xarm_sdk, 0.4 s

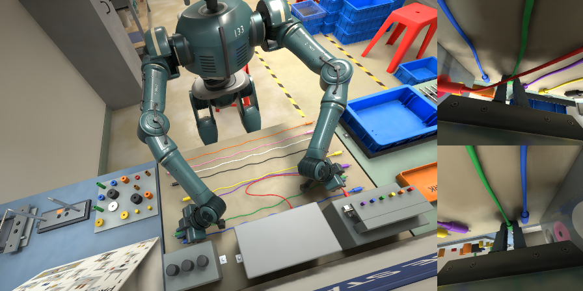R 596 -326 816, -1 -69 -72, 100 -1 0, 12. L 572 282 816, 4 70 -72, -100 5 0, 13. Base. Camera 781 -130 1538, -57 3 -82, 25 96 -14
right.set_servo_cartesian([595.6, -326.1, 815.6, 179.9, 44.0, 89.1])
right.set_gripper_position(93)
left.set_servo_cartesian([572.2, 281.5, 815.6, -179.8, 44.3, -92.9])
left.set_gripper_position(102)
base.move(0.0, 0.0, 0.0)

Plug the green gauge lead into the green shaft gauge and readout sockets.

right.set_servo_cartesian([592.2, -325.8, 817.1, 180.3, 43.9, 89.9])
right.set_gripper_position(0)
left.set_servo_cartesian([569.7, 281.2, 817.1, -179.8, 44.0, -93.3])
left.set_gripper_position(3)
base.move(-0.1, 0.0, 0.0)
